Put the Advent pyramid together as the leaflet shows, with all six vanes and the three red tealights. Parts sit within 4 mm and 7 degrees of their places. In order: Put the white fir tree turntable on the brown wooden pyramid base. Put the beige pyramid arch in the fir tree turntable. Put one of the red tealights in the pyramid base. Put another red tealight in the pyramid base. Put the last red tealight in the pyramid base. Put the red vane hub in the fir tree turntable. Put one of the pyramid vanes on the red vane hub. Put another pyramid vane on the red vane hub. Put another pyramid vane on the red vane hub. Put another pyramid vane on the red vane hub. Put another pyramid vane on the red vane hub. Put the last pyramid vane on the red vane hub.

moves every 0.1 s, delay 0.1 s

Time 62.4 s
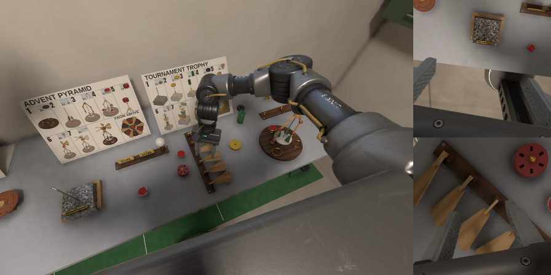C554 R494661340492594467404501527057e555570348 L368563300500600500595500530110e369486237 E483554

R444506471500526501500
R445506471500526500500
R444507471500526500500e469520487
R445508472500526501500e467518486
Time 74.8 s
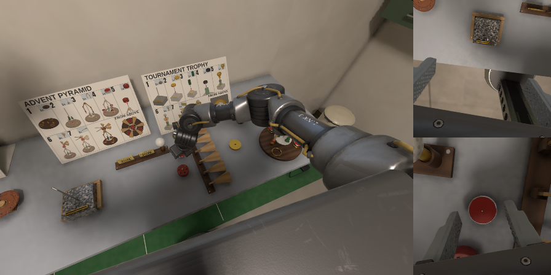C554 R469675353477594525574500567055e542587341 L368563300500600500595500530110e369486237 E483554

hold
hold
R500500500501500500460
R500500500500500500460
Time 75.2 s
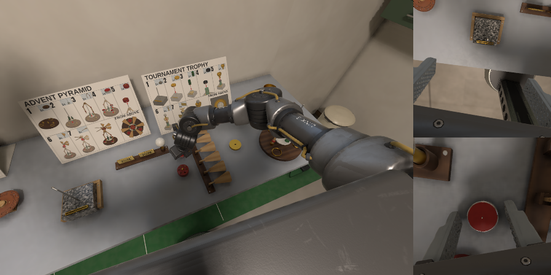C554 R468679354477594525574500567055e541589340 L368563300500600500595500530110e369486237 E483554

R500500499500500500460
R501500500500501500460
R500500500500500500464
R500500500500500500500
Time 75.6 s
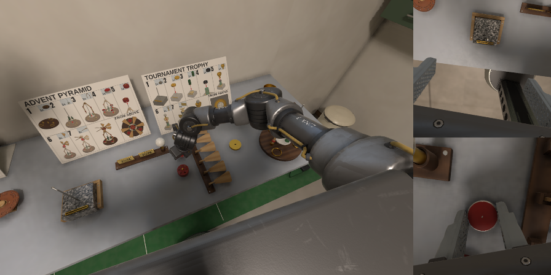C554 R468679354477594525574500567036e542589340 L368563300500600500595500530110e369486237 E483554

hold
hold
R501490500e500492504
R503478500500501500500e503485508
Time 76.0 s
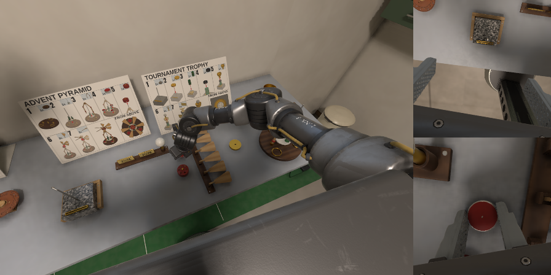C554 R468679354477594525574500567036e541589340 L368563300500600500595500530110e369486237 E483554

R509464500500503500500e509479511
R517457499500505500500e516476512
R530457499500506500500
R542462499499505500500
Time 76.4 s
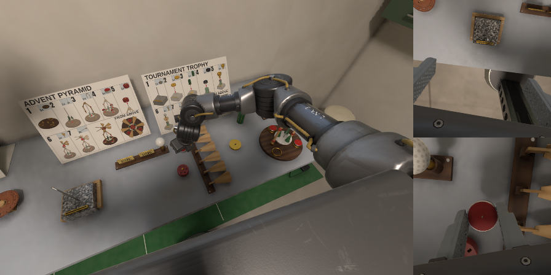C554 R473663354478594527577500563036e545581344 L368563300500600500595500530110e369486237 E483554

R552471499
R558481499500499499500
R561491497500498499500e559490499
R562496498e563492494
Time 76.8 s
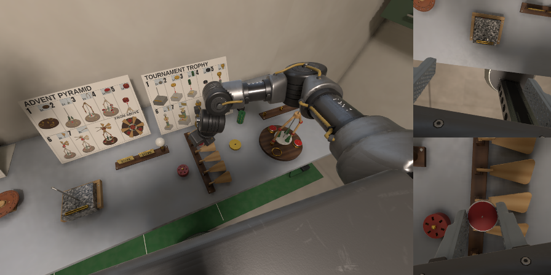C554 R494653353479594527579500562036e564574347 L368563300500600500595500530110e369486237 E483554

R562501498e563496488
R562505498500502500500e563500482
R561507498500507500500e559500479
R561508499499511500500e555499476
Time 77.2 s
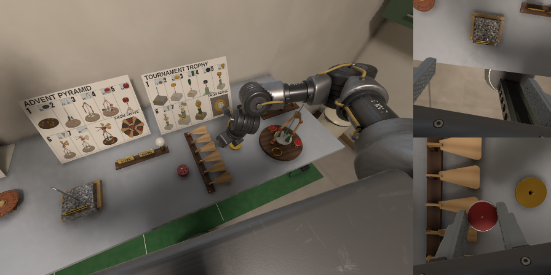C554 R520653352479594528580500561036e591572343 L368563300500600500595500530110e369486237 E483554

R562510500500514500500e552500472
R561511501500516500500e550497471
R562511501500520500500
R561511502500523500500
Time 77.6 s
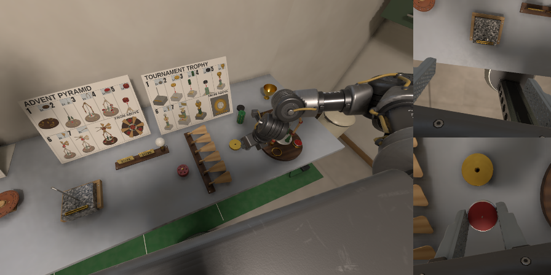C554 R546657353485594531591500542036e613571332 L368563300500600500595500530110e369486237 E483554

R563511503500527500500
R561510504500529500500
R556510504500528499500
R546510503500523499500
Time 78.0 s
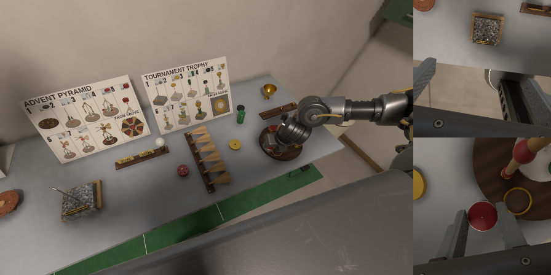C554 R571662354498594534600501504036e627570320 L368563300500600500595500530110e369486237 E483554

R529513502501515500500
R514516501500507500500
R504511500500502500500
R500504500
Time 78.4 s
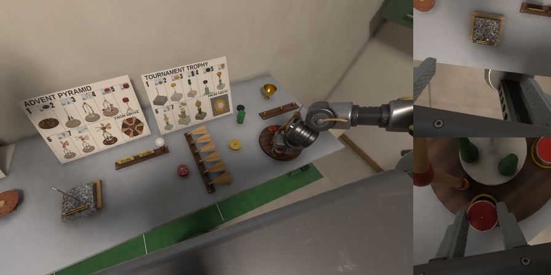C554 R582668355505594534599500485036e631570315 L368563300500600500595500530110e369486237 E483554

hold
R500500500
R500501500
R500505501
R500508502
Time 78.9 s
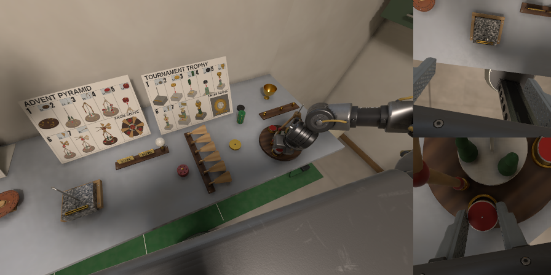C554 R582668355505594534599500486036e631571315 L368563300500600500595500530110e369486237 E483554

R500509502e496501504
R499508500e496501504
R499506500e498503501
R500505500
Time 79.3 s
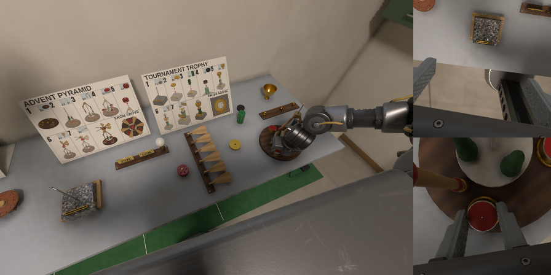C554 R582672356505594534599500486036e630571316 L368562300500600500595500530110e369486237 E483554

R500503500
hold
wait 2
R500501500
R500502500
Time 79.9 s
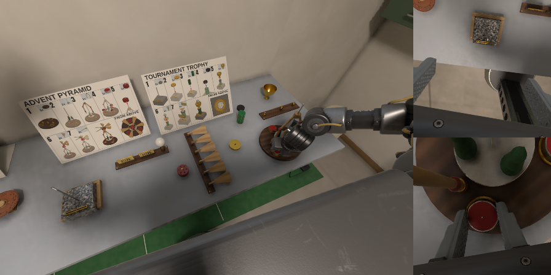C554 R582673356505594534599500486036e630573316 L368562300500600500595500530110e369486237 E483554

hold
R500500500500501500512
R500500500
hold
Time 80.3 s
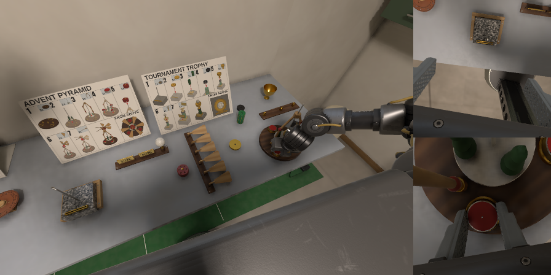C554 R582674356505594534599500485036e630573316 L368562300500600500595500530110e369486237 E483554

hold
hold
hold
R500490498
R497479496500498500504
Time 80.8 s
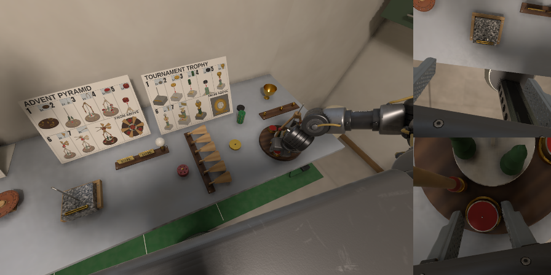C554 R582674356505594534599500485048e630573316 L368562300500600500595500530110e369486237 E483554

R483475493499491500500
R466478490498483500504
R450483489496476500500
R443489489495473499505e470502529
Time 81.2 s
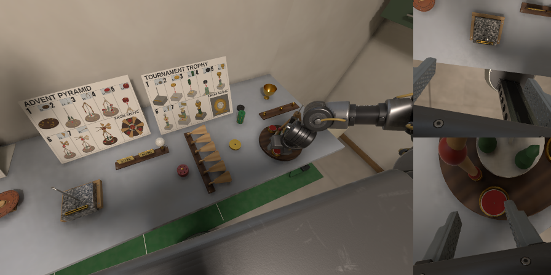C554 R575665353500594533600500497055e629570317 L368562300500600500595500530110e369486237 E483554

R439494489494474498500
R439496488494477498504
R439497488494479498500
R440497487494481498505
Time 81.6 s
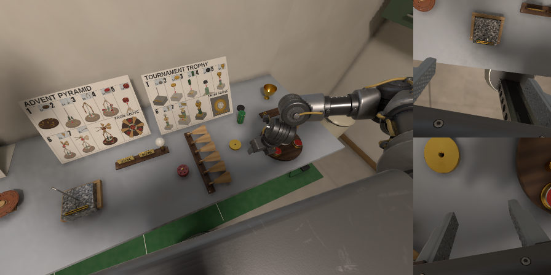C554 R551662348492597524594500533064e614572330 L368563300500600500595500530110e369486237 E483554

R441499487495484497500e440504530
R440500488495486497504e434498528
R440501488495488497500e430491525
R441502488495489497500e430489519
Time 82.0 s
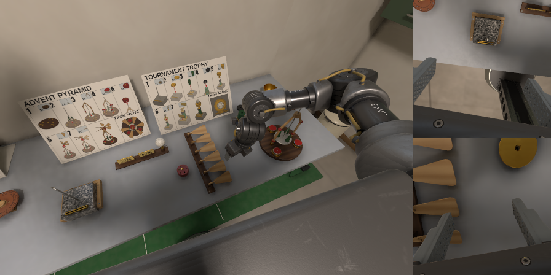C554 R529661343490598516584500554073e589574342 L368562300500600500595500530110e369486237 E483554

R442503488496487496500
R442504488496485496500
R441507487496483496500e431500499
R442509488496482496500e430494495
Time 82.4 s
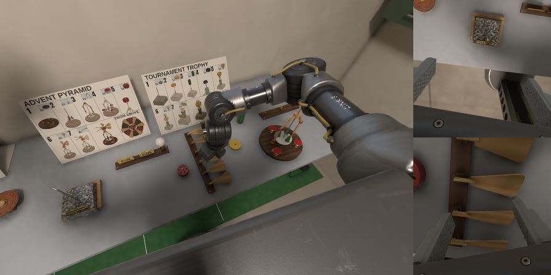C554 R501662338494600507571500570073e560572348 L368563300500600500595500530110e369486237 E483554

R448512490497483496500e437497490
R454515491497485497500e445503486
R466515493498489498500e460507486
R478511496499494499500
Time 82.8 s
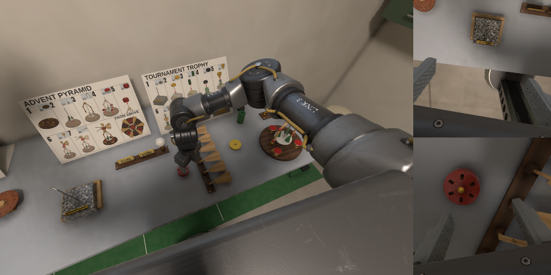C554 R479668333499600501552500585073e533572344 L368563300500600500595500530110e369486237 E483554

R490506498500497500500
hold
hold
hold
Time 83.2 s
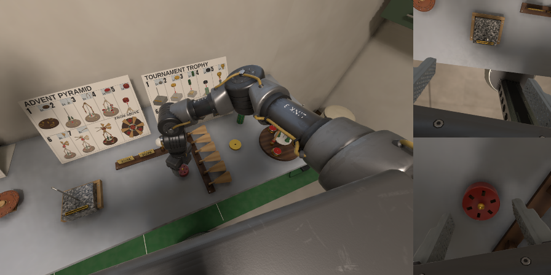C554 R473671332500600500547500589073e526574341 L368563300500600500595500530110e369486237 E483554

R499509500
R498518500500500500495
R498522500
R499519500
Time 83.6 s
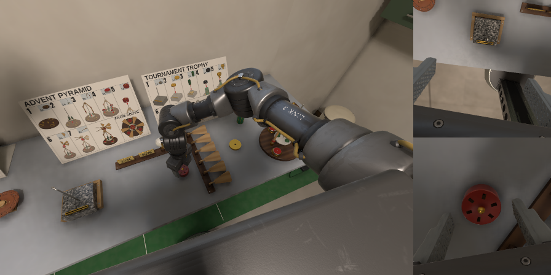C554 R473675332500600500547500588073e526576340 L368563300500600500595500530110e369486237 E483554

R501512500
hold
R500500500
R500500500500500500460
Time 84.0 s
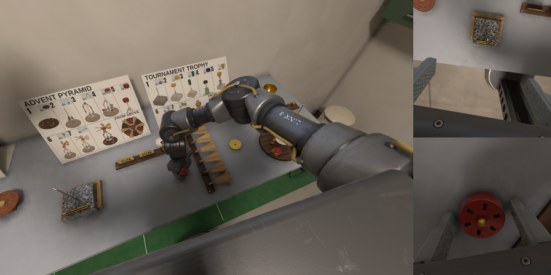C554 R473680332500600500547500588068e525580338 L368563300500600500595500530110e369486237 E483554

R500500500500500500460
R500500500500500500460
R500500500500500500490
R500500500500500500490
R500500500501500500490
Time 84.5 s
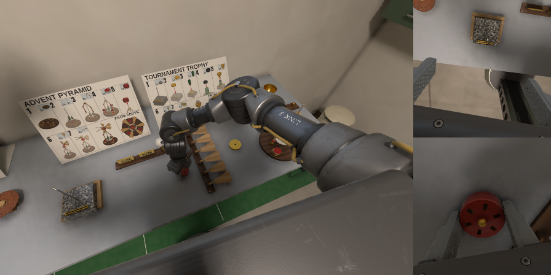C554 R473680332500600500547500588051e525580338 L368563300500600500595500530110e369486237 E483554

hold
R500500499500500500500
hold
R500500500
hold
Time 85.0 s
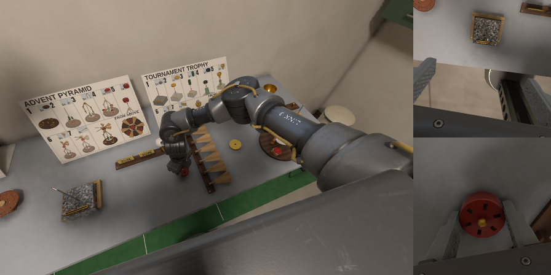C554 R472680332500600500547500588051e525580338 L368563300500600500595500530110e369486237 E483554

hold
R502489501
R505476502500501500500
R514464506500504500500
R525458509500506500500e527471518
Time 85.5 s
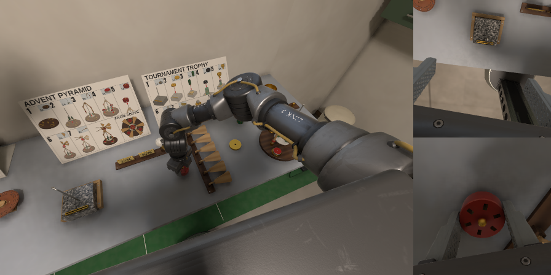C554 R473675332500600500547500588051e527577340 L368563300500600500595500530110e369486237 E483554

R534454513500509500500e535462520
R539453515499511499500e538454518
R542454516499512499500e540458514
R543455517500512499500e543454510
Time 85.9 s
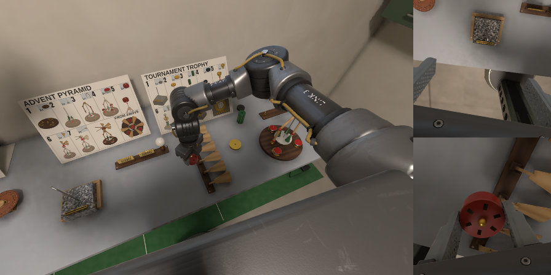C554 R486657337499600501557500582051e540562347 L368562300500600500595500530110e369486237 E483554

R545458517500512500500e546457506 Le499501500
R547460517499512500500e550465502
R549463518499512500500e552466498
R551465519499512499500e551464494
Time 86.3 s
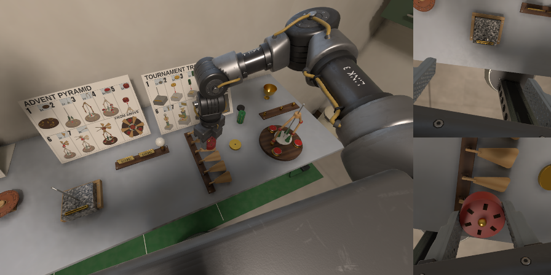C554 R504639344499600501570500571051e560545350 L368563300500600500595500530110e369486237 E483554

R553467520500513499500e551467490
R552469520500512500500e551474486
R553472520500512500500e550482484
R554474520500512499500e547478481
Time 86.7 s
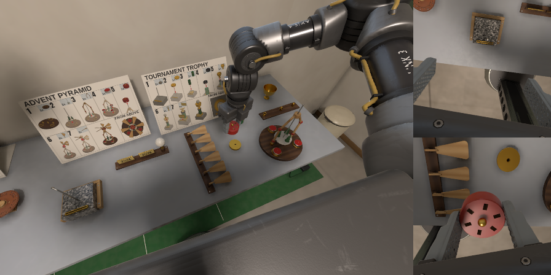C554 R525625353500600501582500557051e581532346 L368563300500600500595500530110e369486237 E483554

R555476521500512499500e543478479
R556478522500512500500e541486478
R556480522500512500500e540493478
R556482521500512500500e535497479
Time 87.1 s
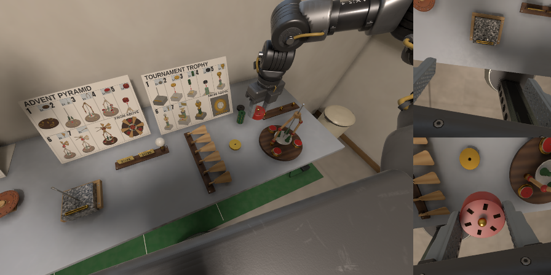C554 R548615362500600500591500542051e601525338 L368563300500600500595500530110e369486237 E483554

R559485522500513499500e531499480
R558489522500512499500e525501483
R555494521500510499500e519502487
R550498520500509499500
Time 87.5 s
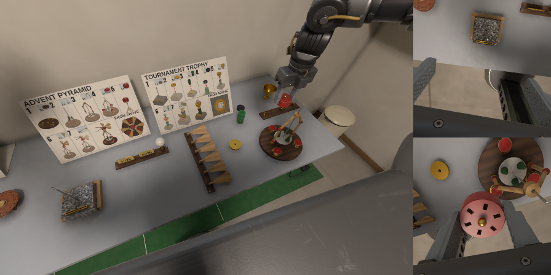C554 R569609370499600500596501528051e614524329 L368562300500600500595500530110e369486237 E483554

R538502515501506499500
R527504510501504499500
R513503505
R504501502
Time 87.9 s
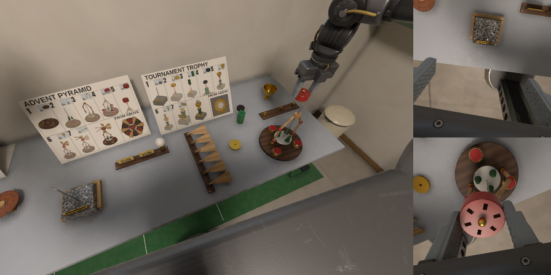C554 R588609377500600500599500517051e619526326 L368563300500600500595500530110e369486237 E483554

R500499501500500500500
hold
hold
R501503492
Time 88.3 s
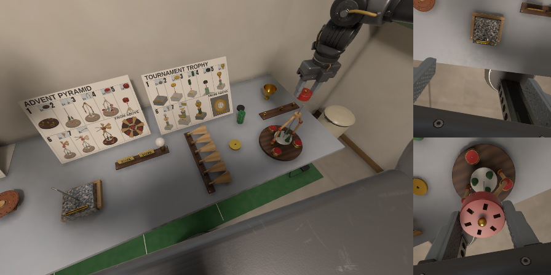C554 R591609378500600500599500516051e620527326 L368563300500600500595500530110e369486237 E483554

R502505484
R502506483
R502507488
R501509494
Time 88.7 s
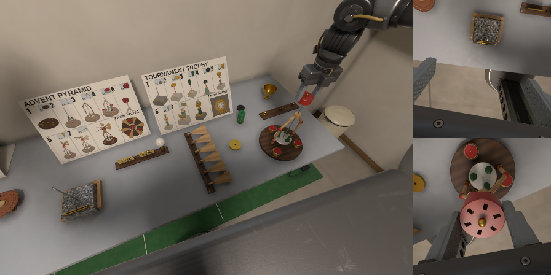C554 R591611373500600501599500516051e623528323 L368563300500600500595500530110e369486237 E483554

R500510498
R500512500
R500512500
R500507500
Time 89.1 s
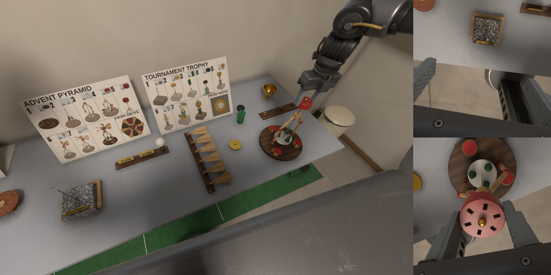C554 R591614372500600500599500516051e624530323 L368563300500600500595500530110e369486237 E483554

hold
hold
R500500500
R500500500500500500513
hold
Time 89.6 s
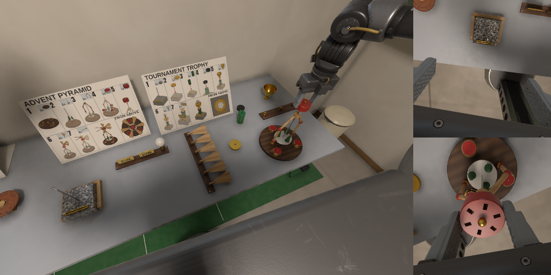C554 R591617372500600500599500516051e624531324 L368563300500600500595500530110e369486237 E483554

hold
hold
hold
hold
R500489500
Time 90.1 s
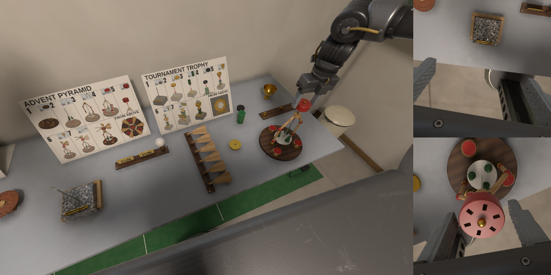C554 R591617372500600500599500516064e624531323 L368563300500600500595500530110e369486237 E483554

R498478499500498500495e499487497
R489470493500487500500e497481497
R479470486500474500491e494475497
R472481482500464500500e492479499
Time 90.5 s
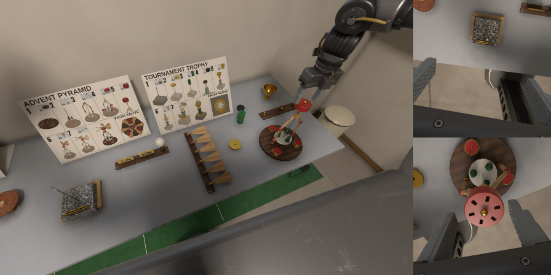C554 R591611371500600500598500519064e624527322 L368563300500600500595500530110e369486237 E483554

R470495481499458499495e491487503
R470507481499455499500e490495507
R471512482499455500496e489498509
R472516482499455500500e489500510
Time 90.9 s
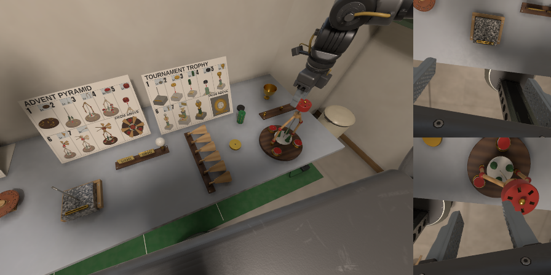C554 R579605364501600500575499567050e620521324 L368562300500600500595500530110e369486237 E483554

R472516482499455500495e488501511
R472517482500454500500e485502512
R473518482500454500496e483502513
R474519483499455500500e482503514
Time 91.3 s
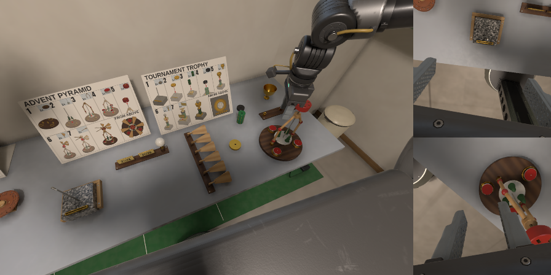C554 R567612356501600500518500598041e614521328 L368563300500600500595500530110e369486237 E483554

R473520483499455500496e481508516
R474521484500455500500
R474521483500454500495
R474521484500455500500e481518516
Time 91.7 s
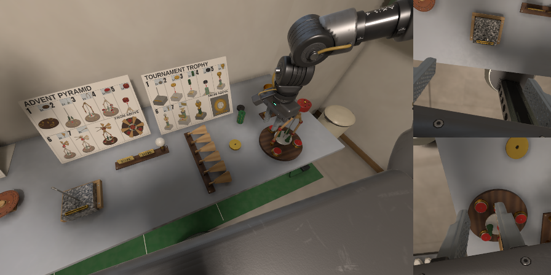C554 R556620349502600501454500589033e606524335 L368563300500600500595500530110e369486237 E483554

R473521483500455500496e477521517
R474522484500455500500e475518516
R474522484500455501500e473513514
R475522484500454501500
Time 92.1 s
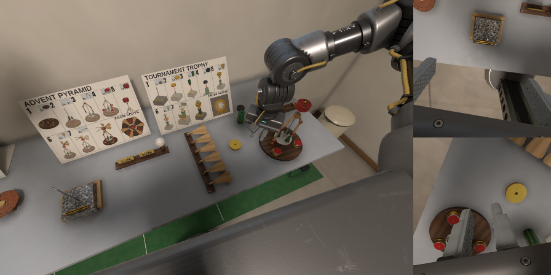C554 R544630341501600502406501534024e596531342 L368563300500600500595500530110e369486237 E483554

R475521484501454500496
R475522484501455500500
R474523483500455501500
R474523484500454501500e468520508
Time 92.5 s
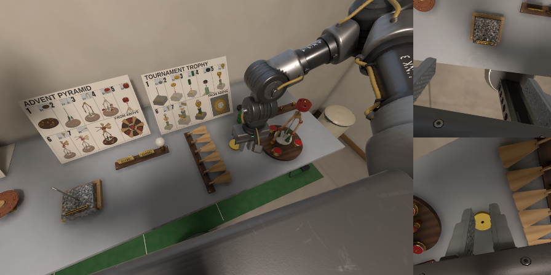C554 R535638336500600503403501477020e583537347 L368562300500600500595500530110e369486237 E483554

R475522484500454501500e469517507
R475522484500455501500
R475523484500455501500
R475524483500454500500
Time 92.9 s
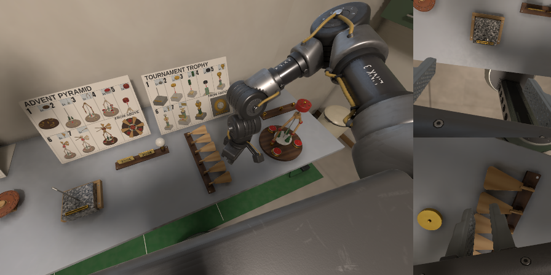C554 R523649328497600502444500417020e570546350 L368563300500600500595500530110e369486237 E483554

R475523484500455501500
R474524483500457501500e466519499
R474525482500460501500
R478520485500469501500
